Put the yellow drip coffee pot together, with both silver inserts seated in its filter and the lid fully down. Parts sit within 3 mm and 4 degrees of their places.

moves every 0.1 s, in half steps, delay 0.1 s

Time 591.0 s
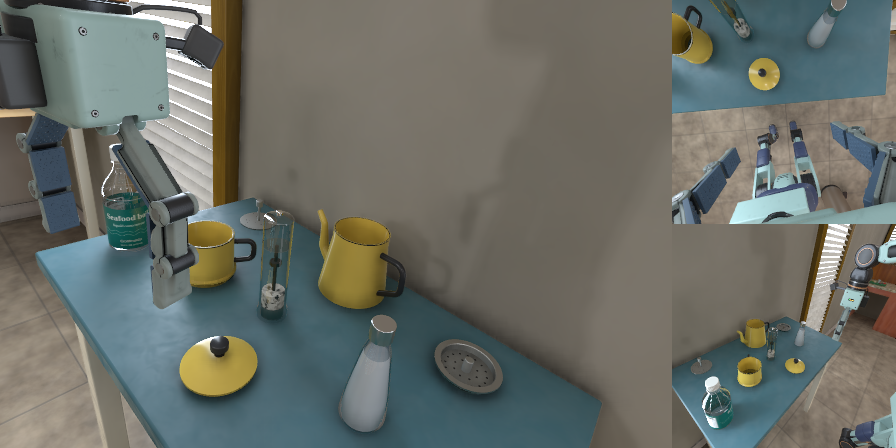C527 R462546315501600500585499448138e398455257

hold
B505500500
B516500500
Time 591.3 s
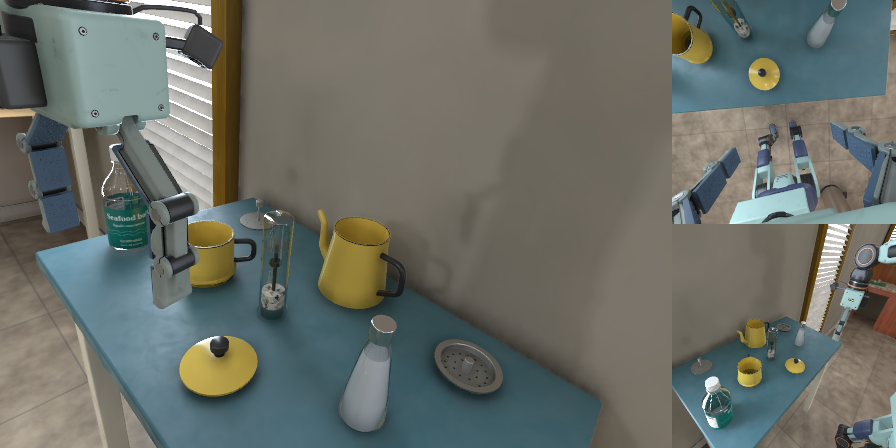C527 R462546315501600500585499448138e398455257

B531500500
B545500500
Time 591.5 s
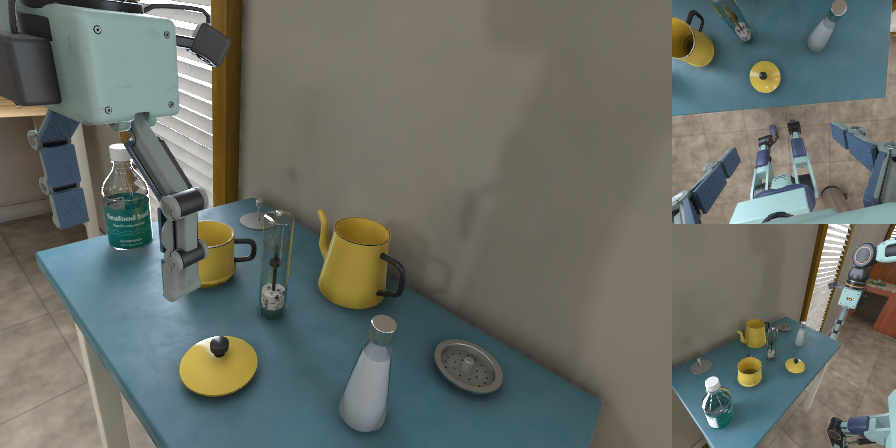C527 R464545318501600500585499448138e400455259

B554500500
B557500500
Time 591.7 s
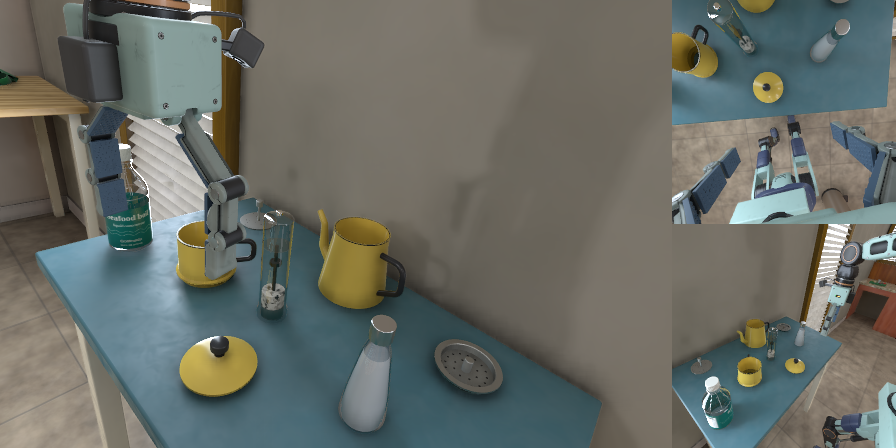C527 R470546327501600500585499448138e404455267

B555500500
B548500500
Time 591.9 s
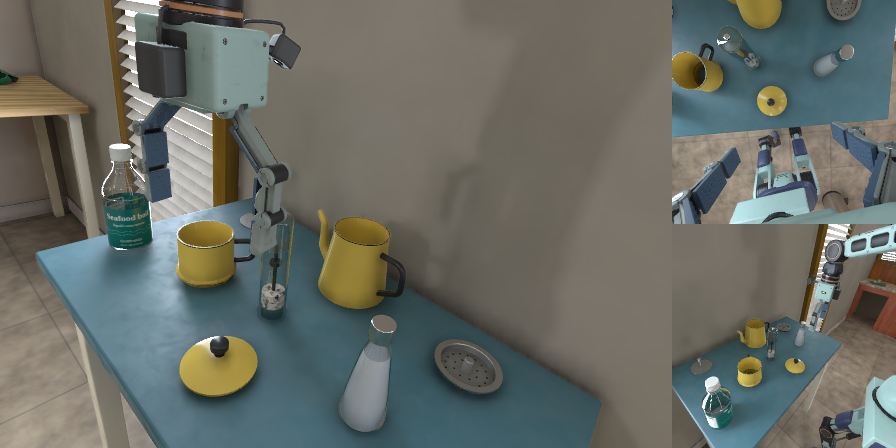C527 R476546338501600500585499448138e411455278

B537500500
B521500500
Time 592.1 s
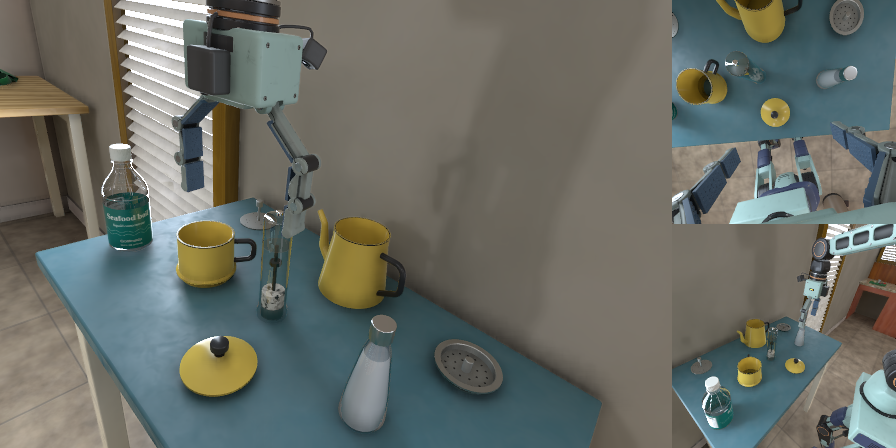C527 R482546347500600500585499448138e417455287

hold
hold
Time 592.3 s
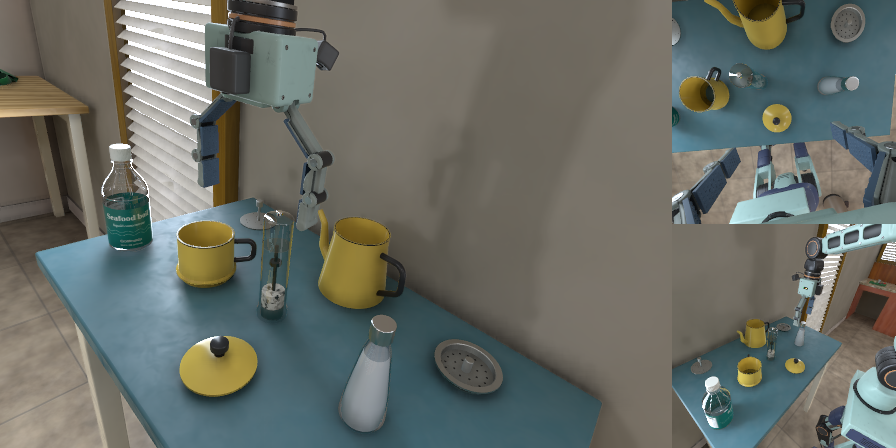C527 R484546351500600499585499448138e420455292

hold
hold
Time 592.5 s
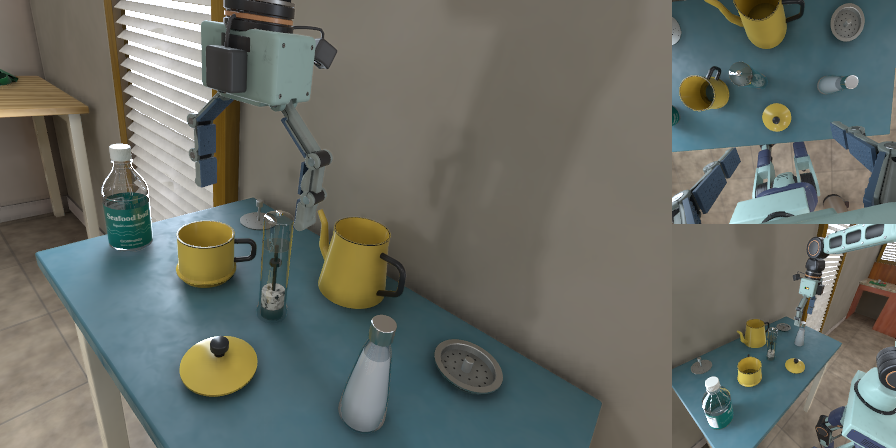C527 R483546349501600500585499448138e420455292

hold
hold
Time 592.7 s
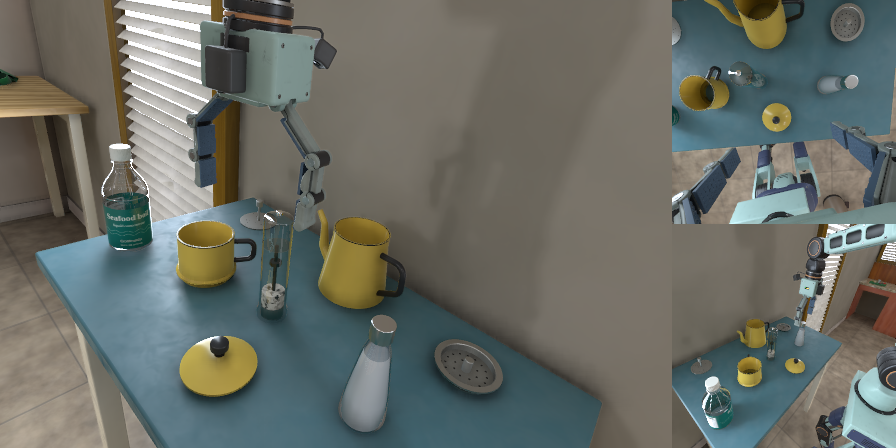C527 R483546349501600500585499448138e420455292

R498510516
R494520535502500499500
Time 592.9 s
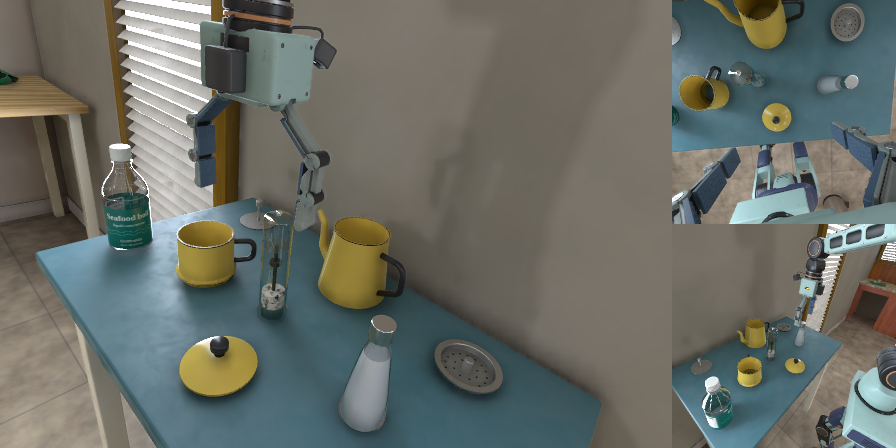C527 R483546349501600500585499448138e420455292

R483534557505500497500
R468544567508502494500
